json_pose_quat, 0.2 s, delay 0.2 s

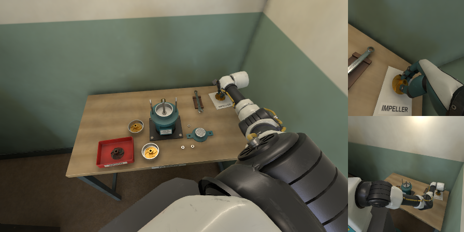R 428 -669 37, 0 0 -100, 82 -57 0, 11, tips 15 31 125, 24 56 126, 6 57 126, -10 41 58, -21 40 52. Base. Head -36 54. Camera 53 -50 732, 47 -35 -81, -59 -81 0
{"arm": {"position": [0.428, -0.669, 0.037], "rotation": [0.001, -0.886, -0.463, 0.001], "gripper": 0.011, "thumb": [0.015, 0.031, 0.125], "index": [0.024, 0.056, 0.126], "middle": [0.006, 0.057, 0.126], "ring": [-0.010, 0.041, 0.058], "little": [-0.021, 0.040, 0.052]}, "base": [0.000, 0.000, 0.000], "head": [-0.630, 0.934]}

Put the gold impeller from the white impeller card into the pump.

{"arm": {"position": [0.431, -0.667, 0.092], "rotation": [0.000, -0.874, -0.485, 0.000], "gripper": 0.000, "thumb": [0.016, 0.049, 0.119], "index": [0.022, 0.048, 0.123], "middle": [0.006, 0.047, 0.121], "ring": [-0.010, 0.042, 0.056], "little": [-0.021, 0.041, 0.052]}}
